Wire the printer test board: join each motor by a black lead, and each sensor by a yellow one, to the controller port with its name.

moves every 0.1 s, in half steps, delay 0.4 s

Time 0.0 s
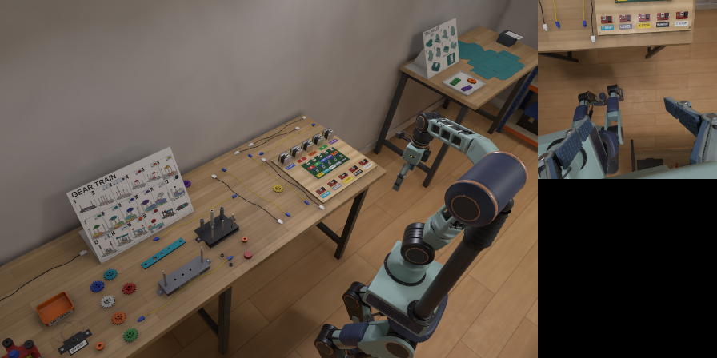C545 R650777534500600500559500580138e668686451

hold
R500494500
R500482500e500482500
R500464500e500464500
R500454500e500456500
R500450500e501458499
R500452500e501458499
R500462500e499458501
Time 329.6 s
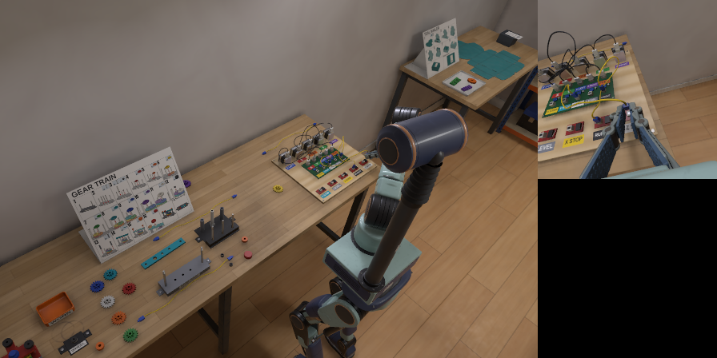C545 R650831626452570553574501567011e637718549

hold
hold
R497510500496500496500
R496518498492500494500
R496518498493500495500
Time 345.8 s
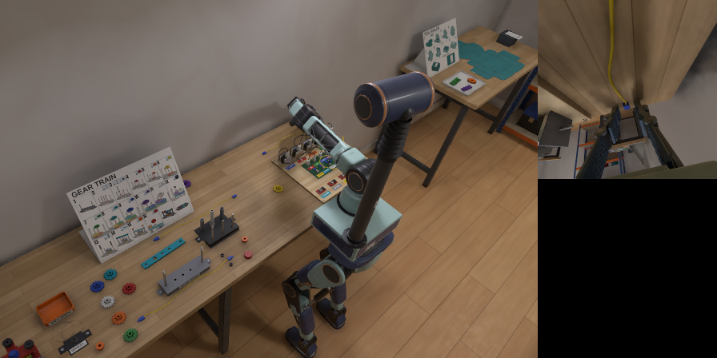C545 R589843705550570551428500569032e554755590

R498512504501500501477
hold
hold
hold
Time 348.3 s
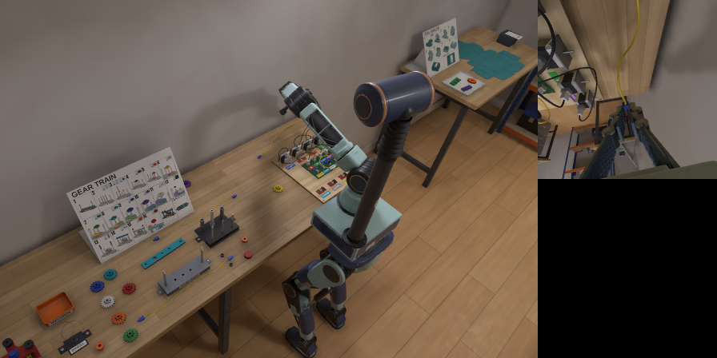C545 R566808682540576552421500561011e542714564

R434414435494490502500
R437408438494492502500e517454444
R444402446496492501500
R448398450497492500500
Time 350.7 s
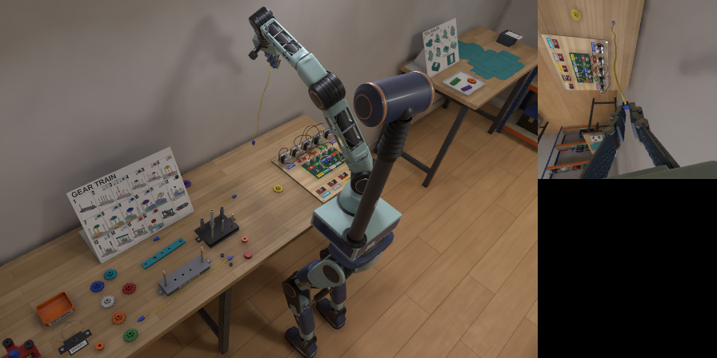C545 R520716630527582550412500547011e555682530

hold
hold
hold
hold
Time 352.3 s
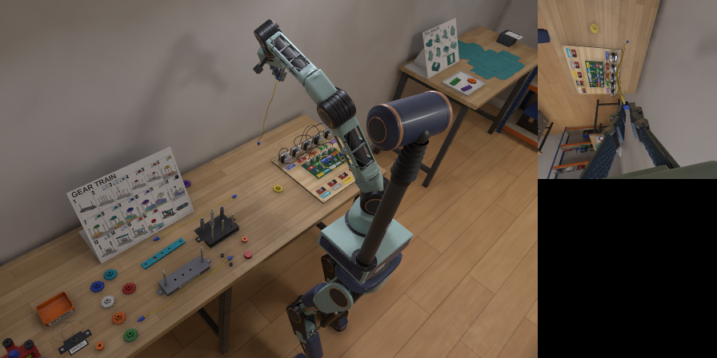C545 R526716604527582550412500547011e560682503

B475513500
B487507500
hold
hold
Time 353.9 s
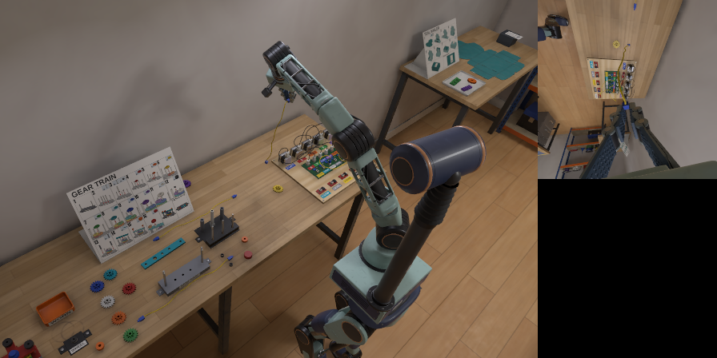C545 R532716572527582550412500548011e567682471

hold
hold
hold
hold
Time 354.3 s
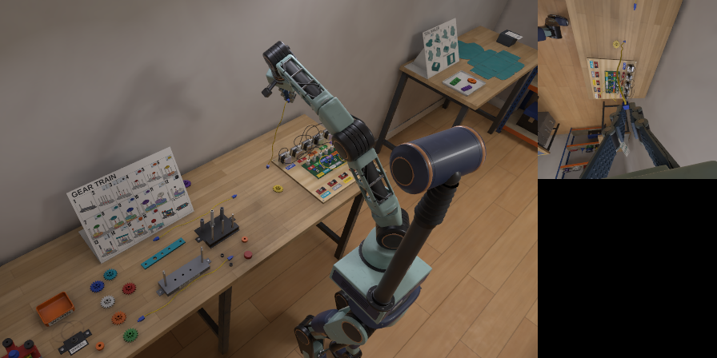C545 R532716572527582550412500548011e567682471

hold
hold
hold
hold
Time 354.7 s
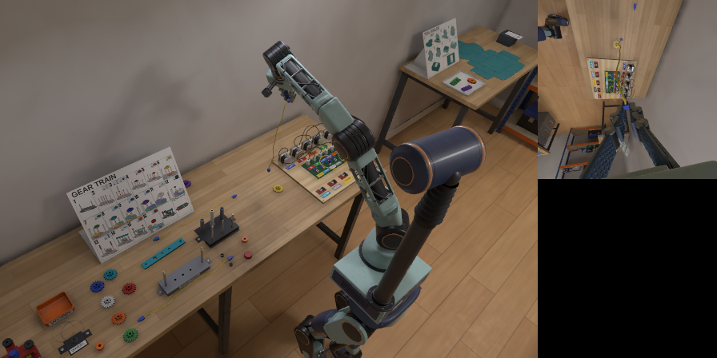C545 R532716572527582550412500548011e567682471

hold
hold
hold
R499502496
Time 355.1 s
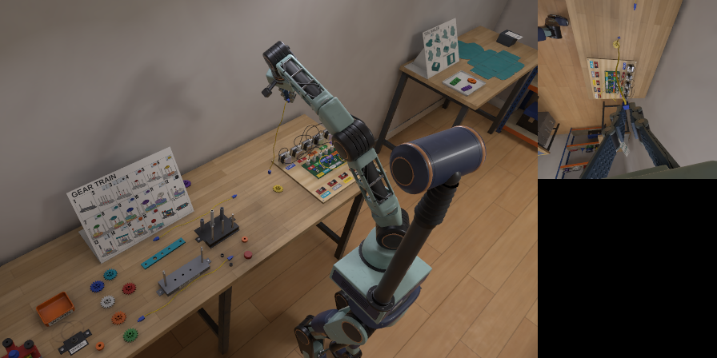C545 R532716572527582550412500548011e567682471

R498506491500502500500
R495512480499502501500
R492518470496500501500
R491524460494502502500
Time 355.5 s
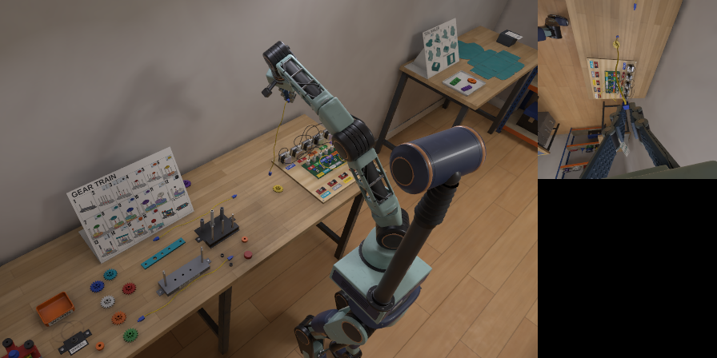C545 R532716572527583550412500548011e567682471

R487530453493504504500
R488538444491510505500
R489546437488514505500
R491558433485518508500
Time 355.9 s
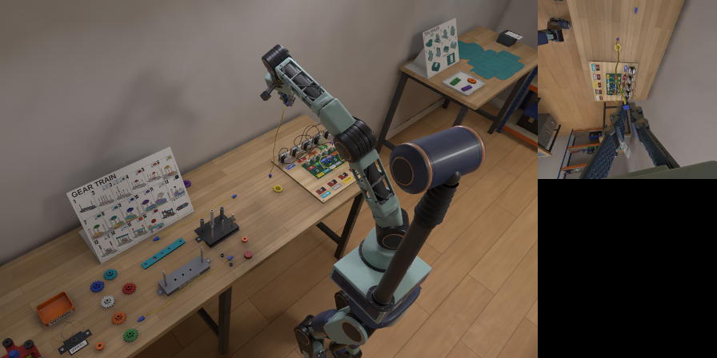C545 R531718568527583549412500548011e568681468

R494566433484522509500
R499574439484524512500e505496485
R503582444482526513500e506496486
R508586452482532516500e509496495
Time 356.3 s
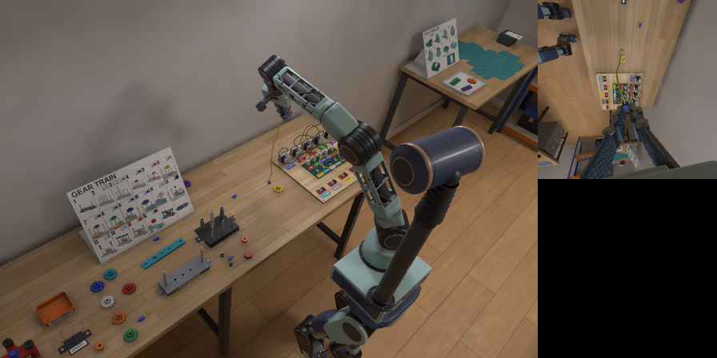C545 R529727556526587542416500554011e570679463

R515590465482536519500e508494503
R527592482482540522500e512494511
R536590495483540523500
R543588510484542525500
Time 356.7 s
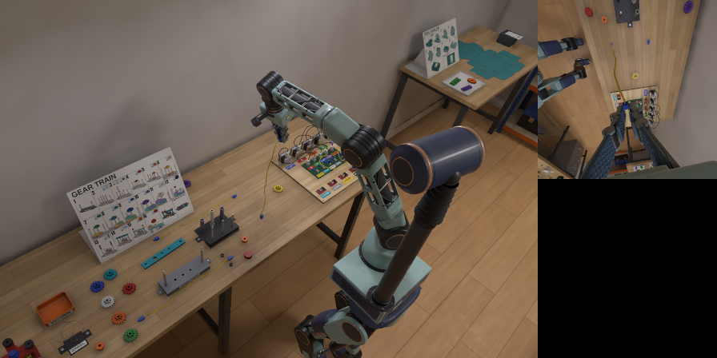C545 R528743543525593527427500568011e571678460

R550586523486542526500
R558584534488544529500
R563578540493546531500
R568574546495548534500e520496541
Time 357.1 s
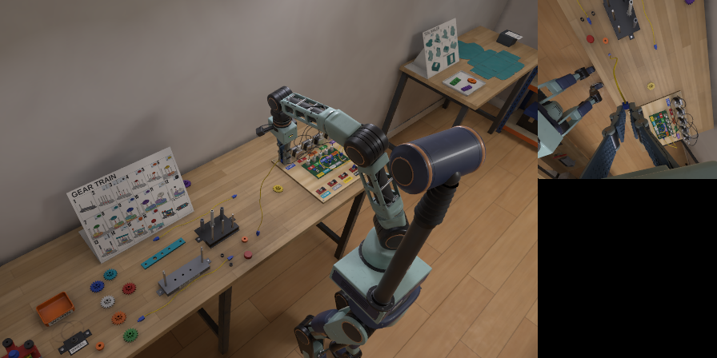C545 R533763538515598509449500586011e574677462

R573570552497550535500e520500546
R577564557499552535500e527502554
R581560561504552537500e532504560
R583558563508552536500e532508566
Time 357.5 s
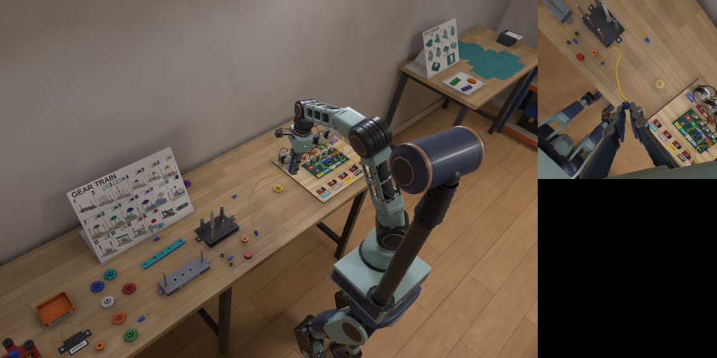C545 R545781544495600499480500598011e578676470

R583556566512552535500e530514573
R581556564514550531500e525522577
R577556560514546528500e521532581
R568556555516540524500
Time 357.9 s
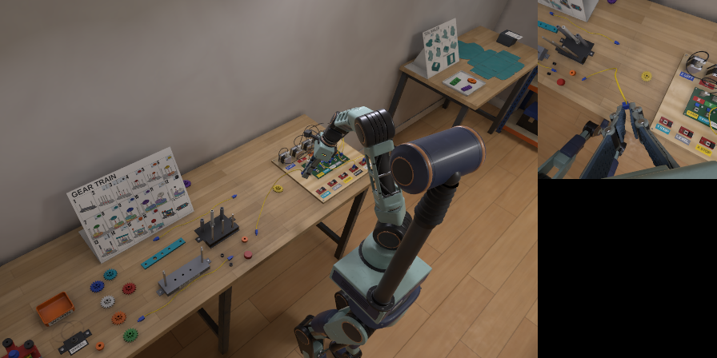C545 R565798557465593508523501597011e585677485

R562552552514534519500
R557550549513528515500
R551550543512524513500
R543548536511518509500
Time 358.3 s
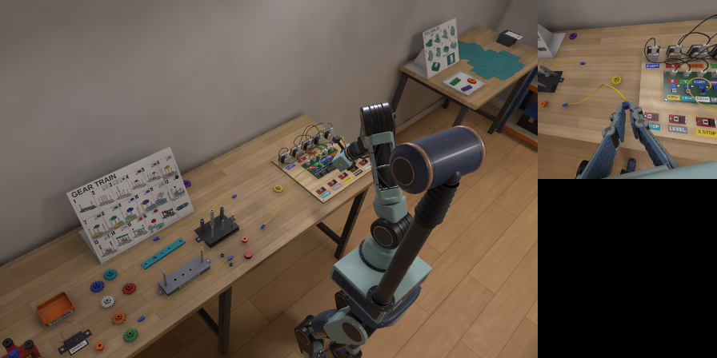C545 R583810570453582531556501583011e590684503

R537542529507512505500
R528538523503508503500
R520532517501504501500
R515528514
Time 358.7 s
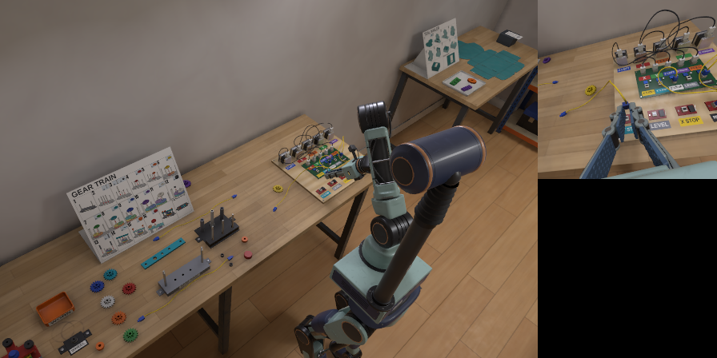C545 R594820578452574547570501571011e592693515

R512524511
R511518509
R508512506
R505510503
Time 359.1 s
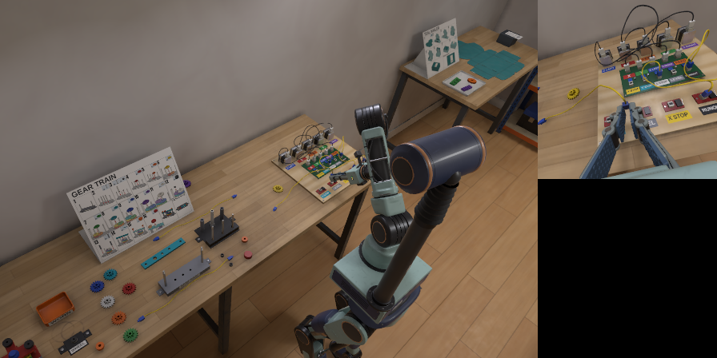C545 R601829583453571552575500567011e595703525

R503506503
hold
hold
hold
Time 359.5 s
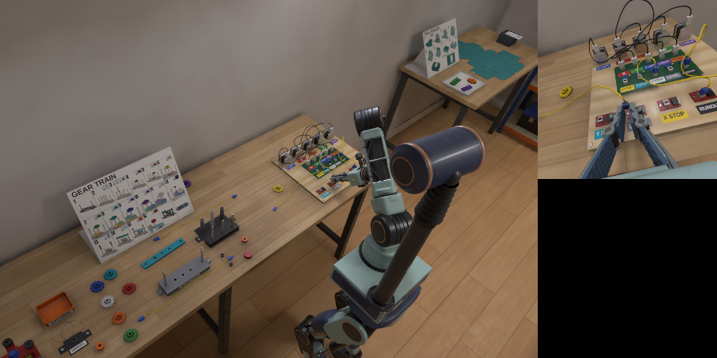C545 R603833585453571552575500567011e596707529

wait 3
R501500501
hold
hold
R499500501
hold
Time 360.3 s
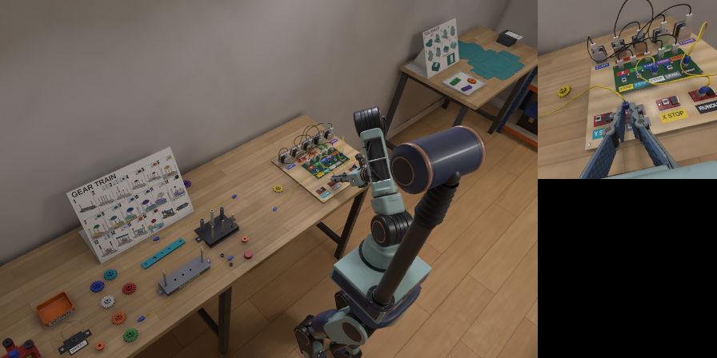C545 R604834586453571552575500567011e596708529

hold
R503512503504502502500
R505520506505502503500
R504520504
R501512501
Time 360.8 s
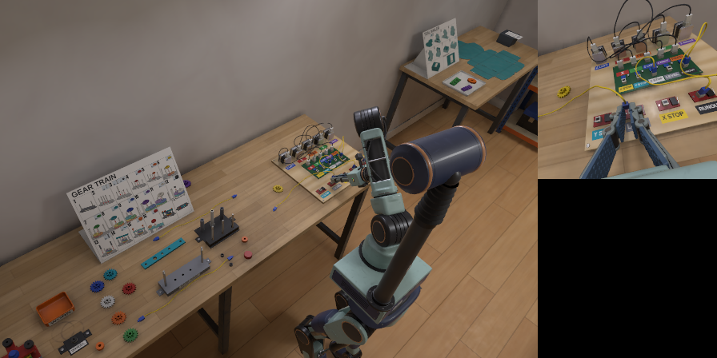C545 R604834586453571552575500567011e596708529

R501508499
R500508500
R500508500
R500508500
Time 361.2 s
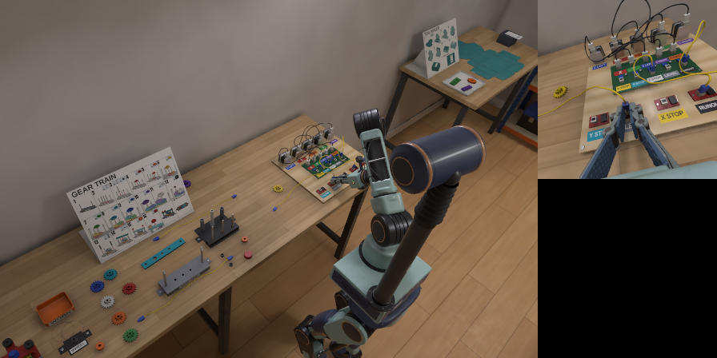C545 R604837587453570554575500566011e597712532

R500510500500500500500
hold
hold
R500504500499500499500
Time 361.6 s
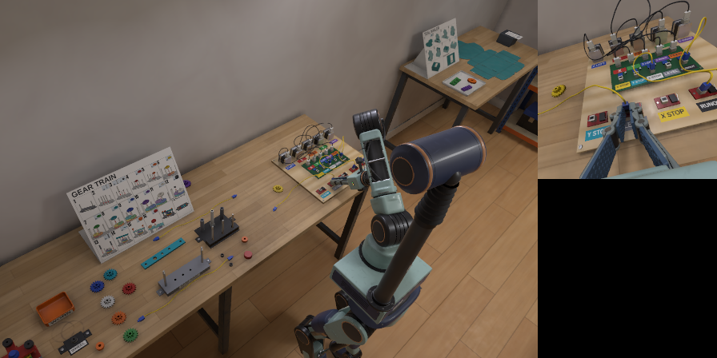C545 R605838587453569555575499566011e597713533

R500502500500500500510
R500500500500500500506
hold
hold
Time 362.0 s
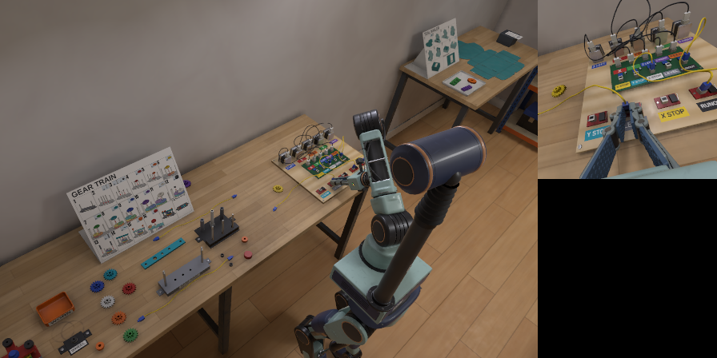C545 R605838586452569555575499566011e597714533

hold
R503498497
R504496496
R503496497
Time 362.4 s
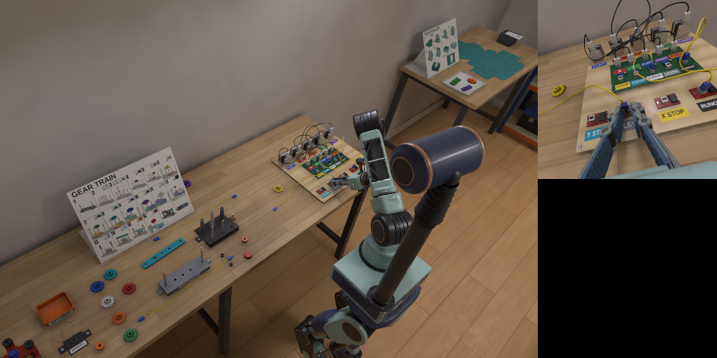C545 R605838587452568555575499566017e597714533

hold
hold
R500500500500500500483
hold
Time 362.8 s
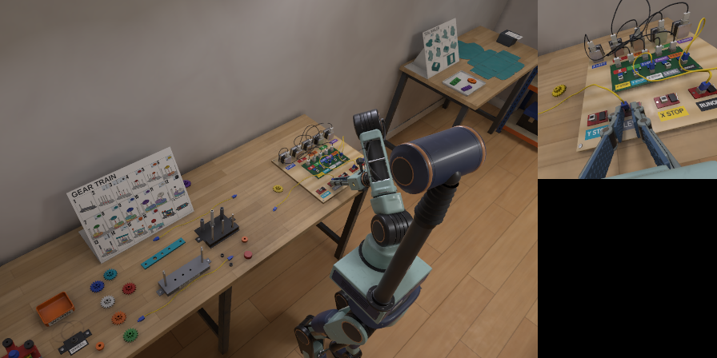C545 R605838586452569555575499566017e598713533

hold
hold
hold
hold
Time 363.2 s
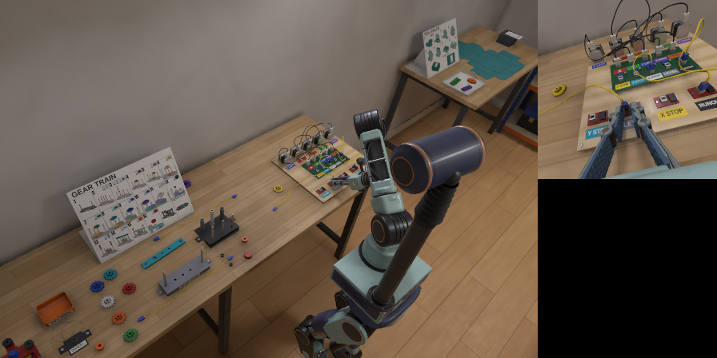C545 R605838586452569555575499566015e598713533

hold
hold
R501514499
R501526499
